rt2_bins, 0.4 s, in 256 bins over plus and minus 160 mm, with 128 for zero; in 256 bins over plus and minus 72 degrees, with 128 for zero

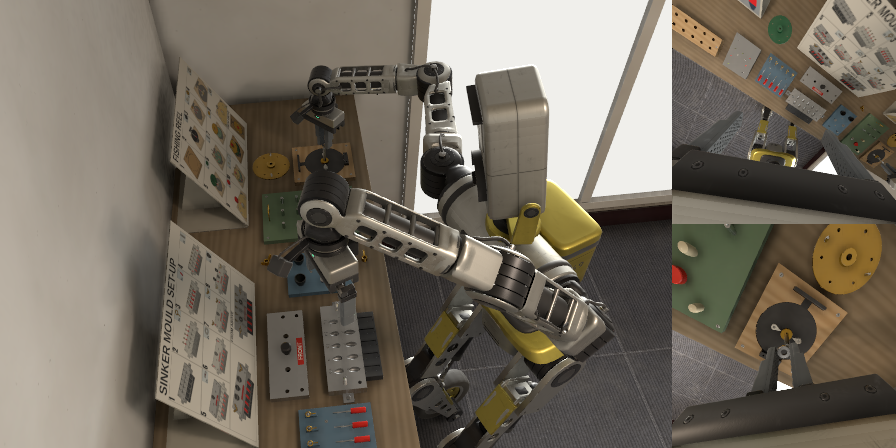R 124 -665 914, 0 0 -100, 41 -91 0, 17. L 446 40 1303, 0 0 -100, 0 -100 0, 110. Base. Camera 689 600 2166, -28 -59 -76, -89 45 -3

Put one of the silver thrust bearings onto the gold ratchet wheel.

0 129 124 121 128 128 128 254 128 128 128 128 128 128 0 128 128 128
